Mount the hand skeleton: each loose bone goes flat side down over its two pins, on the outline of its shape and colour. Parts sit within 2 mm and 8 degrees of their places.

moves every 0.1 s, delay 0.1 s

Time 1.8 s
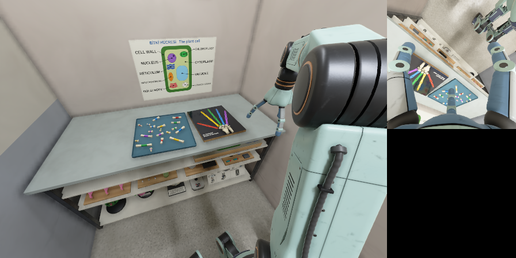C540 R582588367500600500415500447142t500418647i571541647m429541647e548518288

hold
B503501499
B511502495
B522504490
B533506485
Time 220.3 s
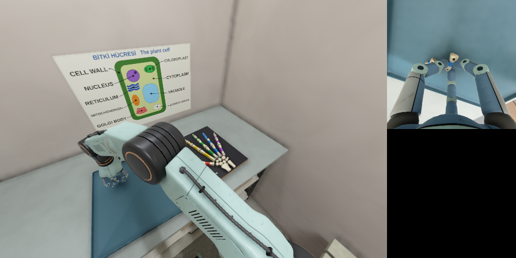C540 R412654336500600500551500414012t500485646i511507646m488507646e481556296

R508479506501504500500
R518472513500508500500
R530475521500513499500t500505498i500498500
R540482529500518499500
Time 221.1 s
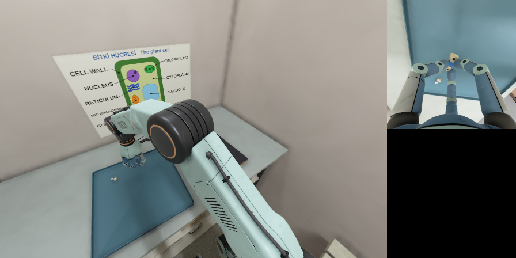C540 R438640355501600500511500401012t500485646i511507646m488507646e498543302

R552500537500524499500
R551500537500523499500
R551501538499524498500
R550500537499523498500
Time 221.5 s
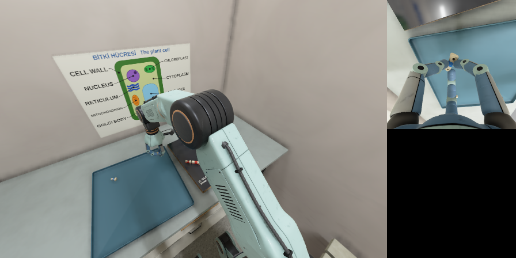C540 R461640371501600499475499403012t500485646i511507646m488507646e508542309

R551500538500523499500
R550500537500523499500
R551500537500524499500
R550502537500524499500
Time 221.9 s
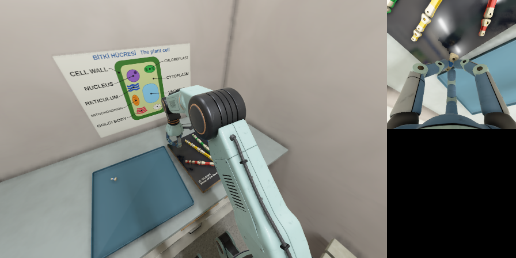C540 R481640386502600497446499416012t500485646i511507646m488507646e514544315

R552504538500524499500
R550506537500523499500
R549507536499522499500
R545508533499521499500
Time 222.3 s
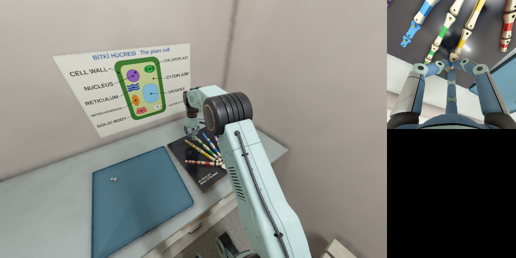C540 R506642404502600495417499445012t500485646i511507646m488507646e525555328

R536509526500517500500
R526509519501512500500
R517509512501508500500
R508508506500504499500
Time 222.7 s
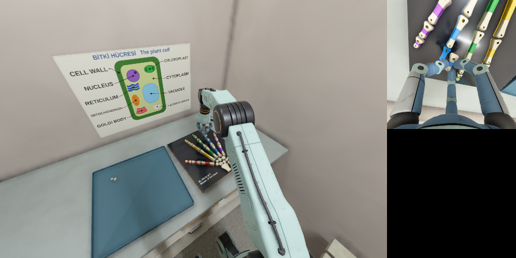C540 R520646414500600494406498465012t500485646i511507646m488507646e531563334

R503505503
R500502501
hold
hold
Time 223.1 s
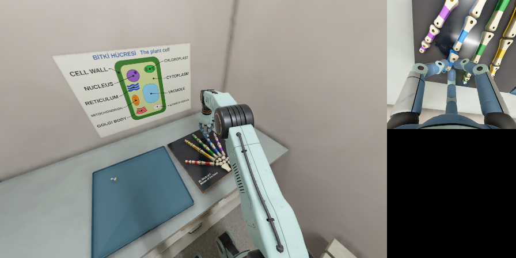C540 R522648415501600494406499467012t500485646i511507646m488507646e531565335

hold
R499504500
R498508501500500499500
R499509501
R500508500
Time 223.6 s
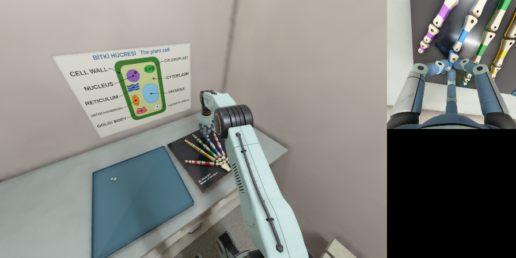C540 R521650416502600494406500467012t500485646i511507646m488507646e531566336

R500506500
R500505500
R500505500
R500504500
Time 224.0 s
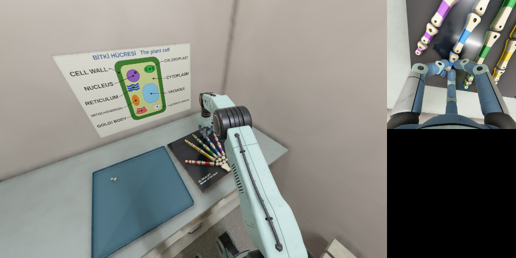C540 R521653416502600494406500467012t500485646i511507646m488507646e531567336

R500502500
R500501500
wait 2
Rt500502499i500499500m501498499
Rt500499500i499500500m500499500
Rt500498500i502501500m498501500
Rt500496500i504502500m496502500
Rt500492500i510505500m492505500
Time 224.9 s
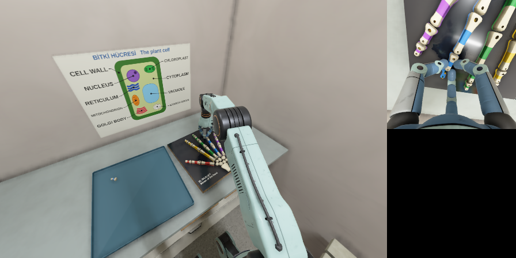C540 R521653416502600494406500467014t500484646i511507646m487508646e531567336

R500500500t500492500m491505500
Rt500496500m491505500
Rm493503501
Rm495502501
